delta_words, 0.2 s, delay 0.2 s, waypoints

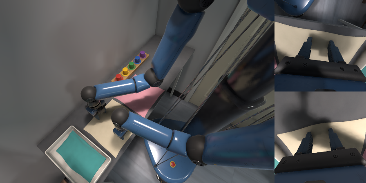R -227 732 333, 0 100 0, 60 0 80, 47. L -75 733 219, 0 100 0, -60 0 -80, 46. Base. Camera 748, -1 83 56, 100 1 0

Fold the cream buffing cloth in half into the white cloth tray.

R down 4 close 3 L down 2
